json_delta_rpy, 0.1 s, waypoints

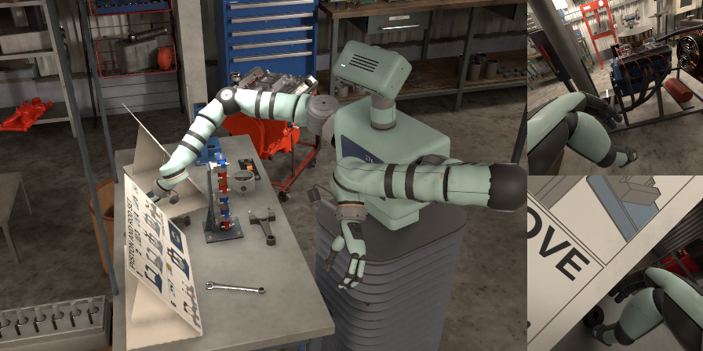R 625 -420 45, 4 -2 -100, 92 -38 5, 43, tips 12 12 104, 20 67 106, 5 67 105. L 451 342 336, 48 -1 -88, -1 -100 1, 38, tips 13 -14 105, 20 -65 105, 5 -64 106. Base. Camera 957 972 1074, -41 -74 -53, -87 49 -2

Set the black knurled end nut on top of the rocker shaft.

{"right": {"position": {"x": 1.2, "y": 0.2, "z": -24.7}, "rotation": {"roll": 0.2, "pitch": -0.1, "yaw": -0.2}, "thumb": {"thumb_x": 0.1, "thumb_y": 0.6, "thumb_z": 0.0}, "index": {"index_x": 0.0, "index_y": 0.0, "index_z": -0.4}, "middle": {"middle_x": 0.0, "middle_y": -0.3, "middle_z": -0.3}}, "left": {"position": {"x": -0.2, "y": 0.6, "z": 0.0}, "rotation": {"roll": 0.3, "pitch": -0.2, "yaw": -0.1}, "index": {"index_x": -0.1, "index_y": 0.8, "index_z": -0.1}}, "base": {"forward": 0.1, "left": 0.1, "turn_left": 0.0}}
